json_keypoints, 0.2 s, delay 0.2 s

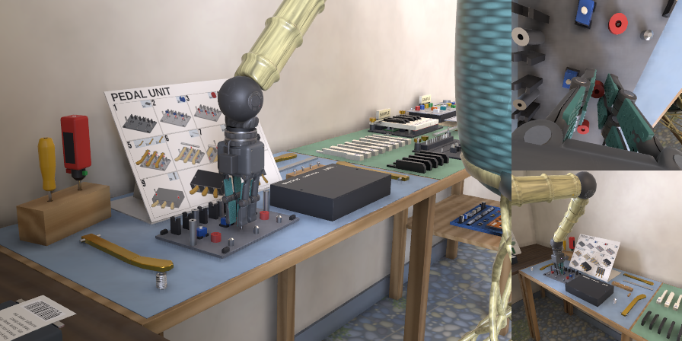R 637 -30 41, 0 0 -100, -100 -7 0, 15. Camera -124 826 432, 62 -74 -26, -76 -65 0
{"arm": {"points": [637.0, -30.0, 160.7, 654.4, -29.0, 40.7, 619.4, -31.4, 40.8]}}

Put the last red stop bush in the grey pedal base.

{"arm": {"points": [636.3, -30.8, 150.7, 652.9, -29.3, 30.8, 620.8, -31.5, 30.6]}}
